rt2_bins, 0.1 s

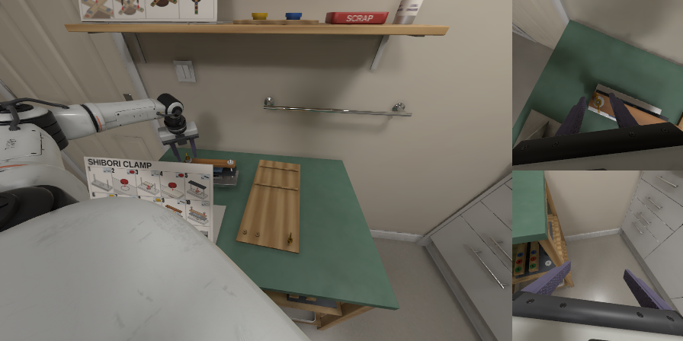R 395 -357 790, 70 12 -71, 17 -99 0, 128. L 375 686 919, 11 28 -96, 93 -37 0, 56. Base. Head 42 42. Camera 132 56 1375, 55 50 -67, 67 -74 0

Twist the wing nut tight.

0 128 128 128 128 128 128 0 131 126 132 128 128 128 144 128 128 128 128 128
